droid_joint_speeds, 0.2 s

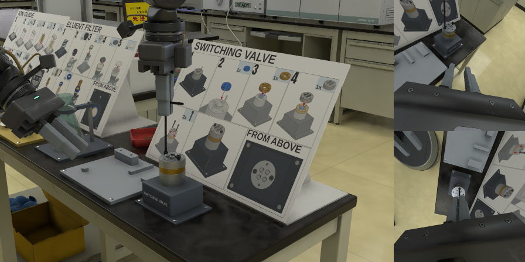R joints 102 -6 -131 69 -53 26 -138, 593 -34 188, 0 0 -100, 79 61 0, 3. L joints 32 31 -68 122 -23 -57 -117, 444 21 124, 54 -54 -65, -70 -71 0, 24. Torso joints 835. Base. Camera 194 -764 423, 51 80 -32, 84 -54 0

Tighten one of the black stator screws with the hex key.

[-0.02, -0.01, -0.01, -0.02, 0.01, 0.00, -0.01, 1.00, 0.00, 0.00, 0.00, 0.00, 0.00, 0.00, 0.00, 0.78, 0.000, 0.000, 0.000, 0.00]
